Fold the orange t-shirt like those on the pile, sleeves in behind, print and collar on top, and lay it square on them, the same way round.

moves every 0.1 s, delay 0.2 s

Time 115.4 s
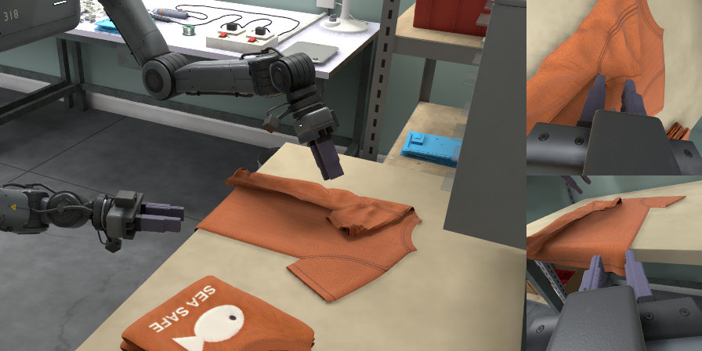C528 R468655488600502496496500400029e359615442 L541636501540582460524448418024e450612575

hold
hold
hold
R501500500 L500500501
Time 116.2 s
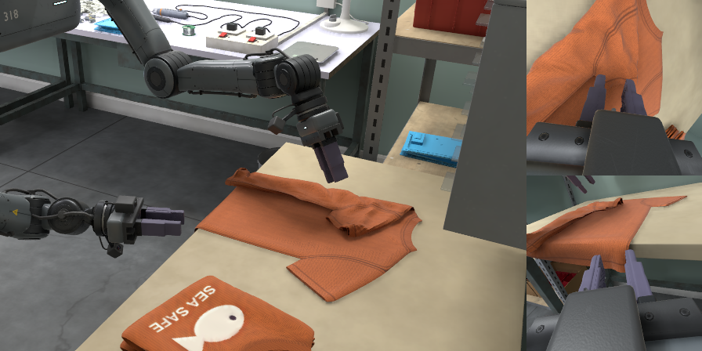C528 R468657488600500496496500400029e359616444 L543637500539583460527448419024e451611574

R503500505500499500500 L503500508500499500500 B500500493
R504500506500498500500e506500500 L503500510500498500500 B500500492
R504500507500498500500e507499500 L503500511500498500500 B500500491
R505500507500498500500 L504500513500498500500 B500500490
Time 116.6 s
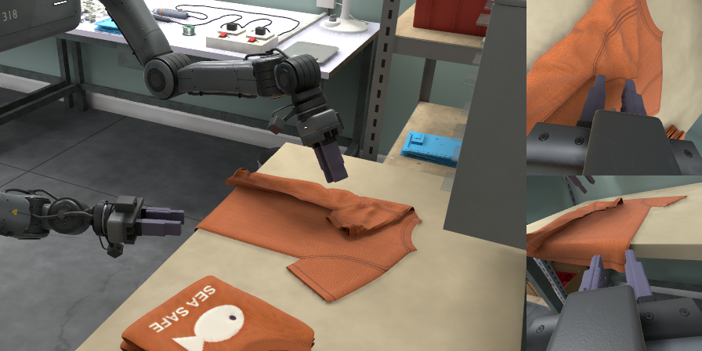C528 R468657488600500497497500400029e358616444 L543637500539583460527448419024e451612574

R505500508500498500500 L505500514500498500500 B500500489
R505500509500497500500 L505501515500497500500 B500500488
R506500509500497500500 L504500516500497500500 B500500486
R506500509500497500500 L505500517500497500500 B500500485
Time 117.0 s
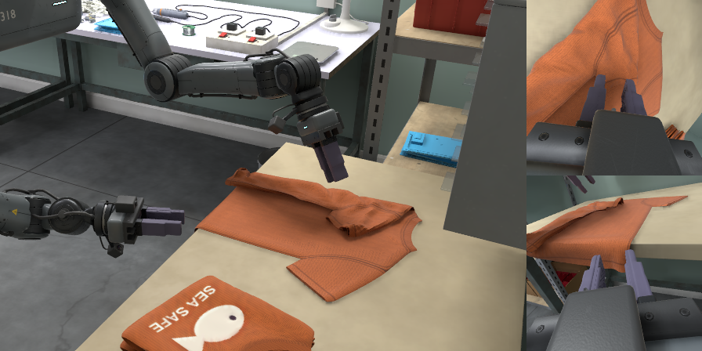C528 R468657489600500497497500400029e357616445 L543637501539583460527448419024e451613574

R507500510500497500500 L505500518500497500500e501504509 B500500485
R508500512500497500500 L506500520500497500500 B500500484
R508500513500496500500 L507499522500497500500 B500500483
R508500512500496500500 L506500522500496500500 B500500482
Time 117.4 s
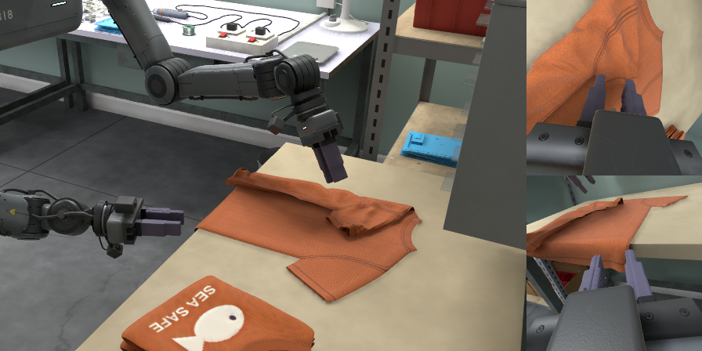C528 R468657488600500497497500400029e355617447 L543637500539583460527448419024e451615573

R508500512500496500500 L506501522500496500500 B500500481
R508500514500496500500 L507501523500496500500 B500500481
R509500514500496500500 L508499525500496500500 B500500480
R510500515500496500500e511500502 L508500526500496500500 B500500479
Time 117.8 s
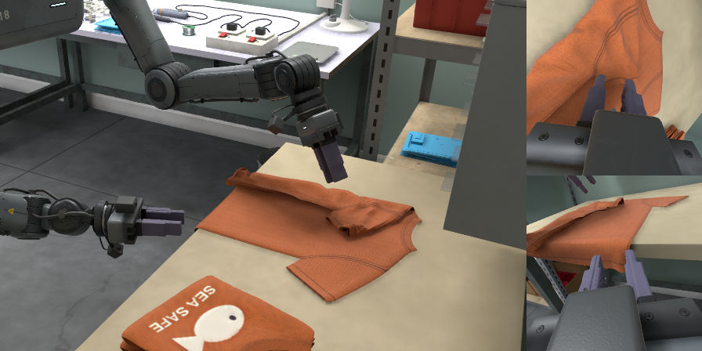C528 R468657488600500497497500400029e352617449 L543637500539583460527448419024e451617572

R510499515500496500500e512500501 L508500526500496500500 B500500478
R510500515500496500500e510500502 L508500527501495500500 B500500478
R510500515500495500500 L507500527501495500500 B500500478
R510500516500495500500 L508500528500495500500 B500500477
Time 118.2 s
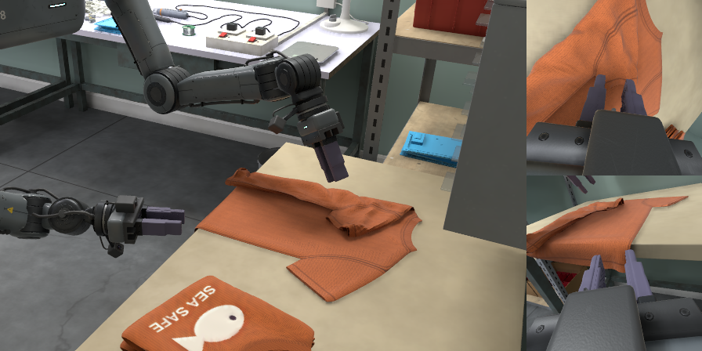C528 R468657488600500497497500400029e349618452 L543637501539583460527448419024e451620570

R510500516500495500500 L508501529500495500500 B500500476
R510500517500495500500 L508500529500495500500 B500500476
R510500517500495500500 L509500529500495500500 B500500477
R511500517500495500500 L509500529500495500500 B500500476
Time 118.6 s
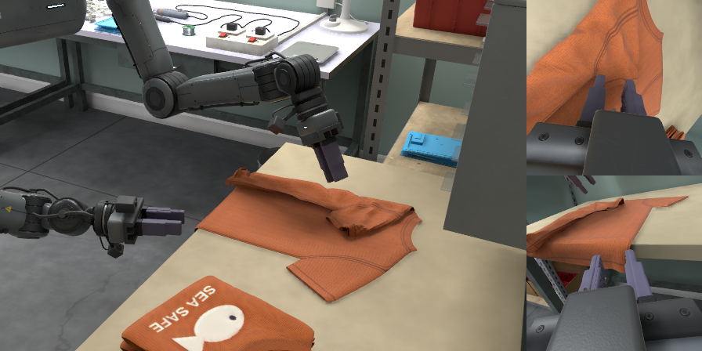C528 R468657489600500497497500400029e346618454 L543637501539583460527448419024e450621568

R511500517500495500500 L508500529500495500500 B500500476
R511500517500495500500 L508500529500495500500 B500500476
R511500517500495500500e513499502 L508500530500495500500 B500500476
R511500517500495500500 L509500530500496500500 B500500475
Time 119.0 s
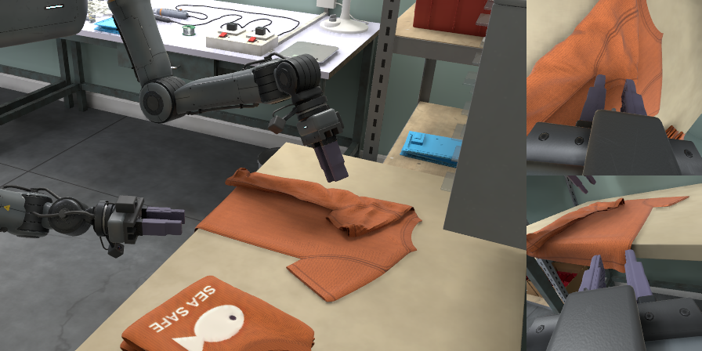C528 R468657489600500497497500400029e343619458 L543637501540583460527448419024e449623565

R511500516500495500500 L509500529500496500500 B500500475
R510500516500495501500 L508500528500495500500 B500500476
R510500517500496501500 L508500529500495500500 B500500477
R510500517500496500500 L508500529501495500500 B500500477
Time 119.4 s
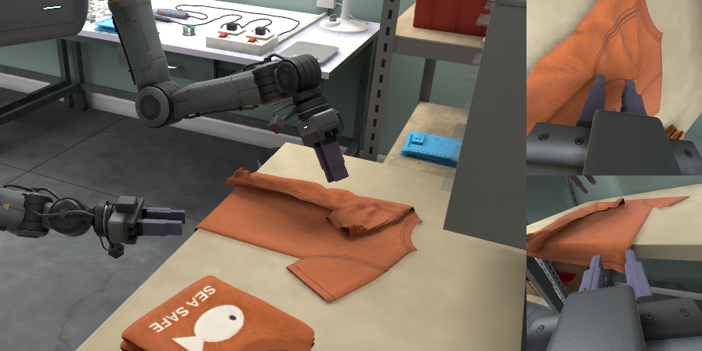C528 R468657489600500497497500400029e341619461 L543637501539583459527448419024e448624560

R510500516500495500500 L508500529501495500500 B500500477
R510500516500495500500 L508500528500495500500 B500500477
R510500515500495500500 L508500526500495500500 B500500477
R510500515500496500500e512499501 L508500526500496500500 B500500478
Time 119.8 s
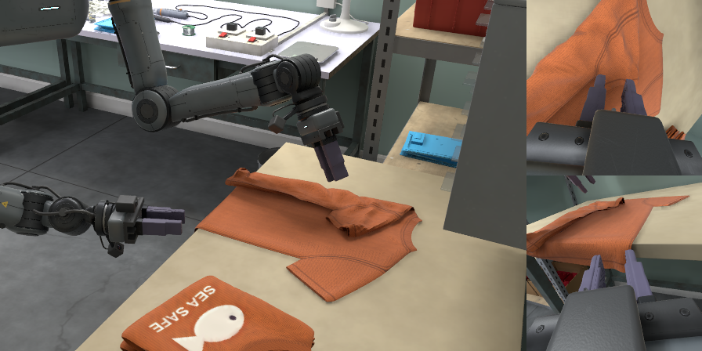C528 R468657489600500497497500400029e338619466 L543637501539583460527448419024e446626555

R510500514500496500500 L508500526500496500500 B500500479
R509500514500496500500 L507500525500496500500 B500500480
R508500514500496500500 L507500524500496500500 B500500480
R508500513500496500500 L506500523500496500500 B500500481
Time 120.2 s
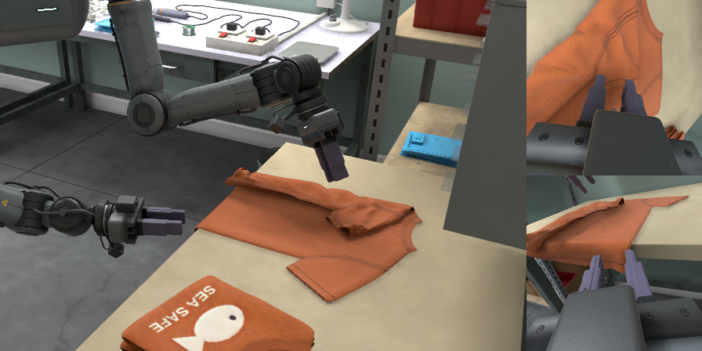C528 R468657489600500497497500400029e338619468 L543637501539583460527448419024e445626552

R508500513500496500500 L506500522500496500500 B500500482
R508500512500496500500 L506500521500496500500 B500500483
R508500511500497500500 L506500520501497500500 B500500483
R507500511500497500500 L506500519501497500500 B500500484
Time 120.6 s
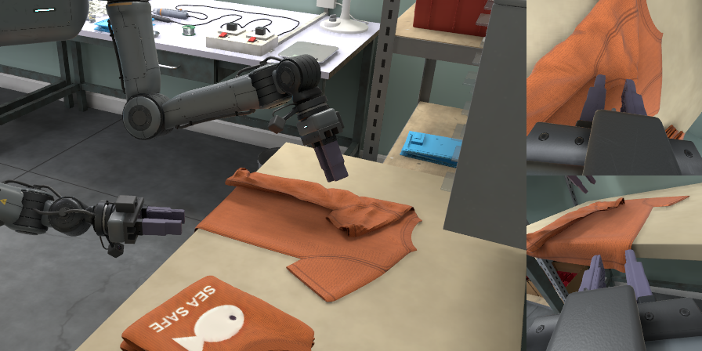C528 R468657489600500497497500400029e336619472 L543637501539583460527448419024e443626546

R507499510500497500500 L506500518500497500500 B500500485
R506500509500497500500 L505500517500497500500 B500500487
R505500508500497500500 L504500515500497500500 B500500488
R505500508500498500500 L504500514500497500500 B500500488
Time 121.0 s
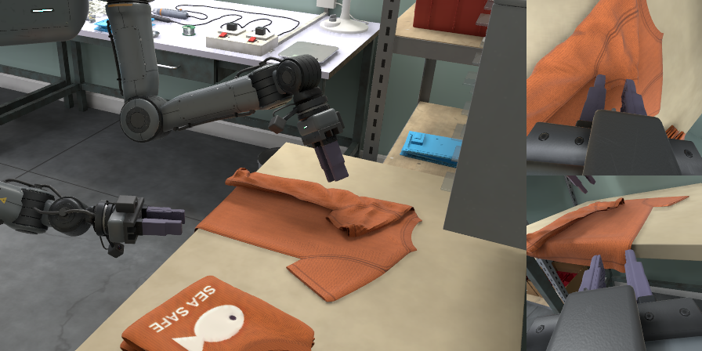C528 R468657489600500497497500400029e335619474 L543637501539583460527448419024e443626543

R505500507500498500500 L504500512500498500500 B500500489
R504500507 L504500511500498500500 B500500490
R504500505500498500500 L503500510 B500500492
R503500505e505497498 L502500509500499500500 B500500493
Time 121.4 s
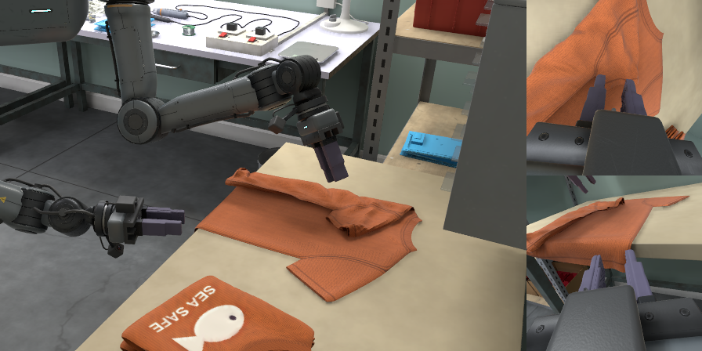C528 R468657489600500497497500400029e334619477 L543637501539583460527448419024e442626540

R503500504500499500500 L502500507 B500500494
R502500504 L502500505500499500500 B500500495
R501500503500499500500 L502500504 B500500497
R501500502 L501500504 B500500498
